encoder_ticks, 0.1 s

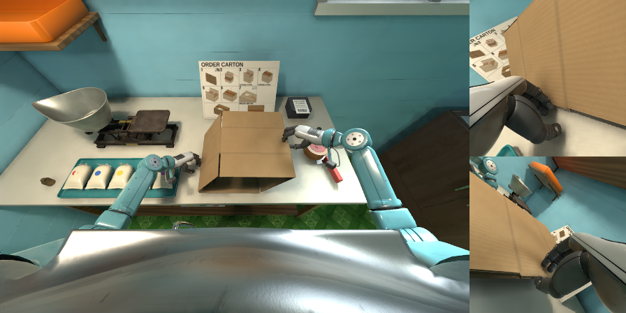R joints 10 28 -5 96 73 -58 -52, 475 -221 182, 25 29 -92, 59 71 38, 21, tips 17 32 123, 21 68 125, 4 69 125. L joints 10 18 -12 73 60 -47 -45, 447 192 17, 0 -26 -97, -83 54 -15, 26, tips 15 -27 124, 21 -68 125, 4 -68 125. Torso joints 453. Base. Head 0 58. Camera 96 0 695, 52 0 -85, 0 -100 0
2164,2369,1996,3141,2874,1383,1454,21,17,32,123,21,68,125,4,69,125,2166,2250,1914,2873,2734,1513,1541,26,15,-27,124,21,-68,125,4,-68,125,453,0,0,2048,2049,2714

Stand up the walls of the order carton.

2174,2350,1967,3196,2819,1379,1537,5,25,40,121,21,69,125,4,69,125,2174,2225,1926,2822,2838,1511,1461,31,17,-28,123,24,-80,126,4,-69,125,453,0,0,2048,2048,2713
